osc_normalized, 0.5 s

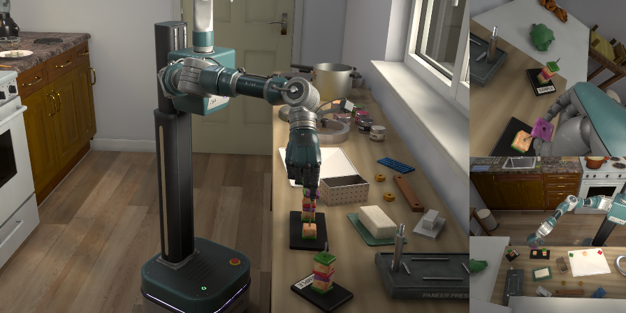R 720 -474 993, 9 5 -99, 47 -88 0, 15, tips 15 25 124, 15 65 125, 7 45 63, -10 43 56, -22 42 51. Base. Camera 1142 -1424 1500, -51 77 -38, 83 56 1

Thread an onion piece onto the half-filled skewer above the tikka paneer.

[0.003, -0.004, 0.085, 0.000, 0.000, 0.000, 0.57, -0.001, -0.041, 0.005, -0.001, 0.046, 0.006, 0.000, 0.000, 0.000, 0.000, 0.000, 0.000, 0.000, 0.000, 0.000, 0.000, 0.000, 0.000]
